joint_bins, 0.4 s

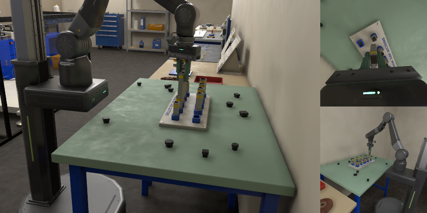R joints 8 39 82 0 60 -76, 561 -138 177, -1 0 -100, -93 37 1, 20. Torso joints 497. Base. Camera 664 -1194 431, -16 93 -33, 98 18 3

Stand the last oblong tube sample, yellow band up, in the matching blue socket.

133 159 94 129 131 71 0 128 128 128 128
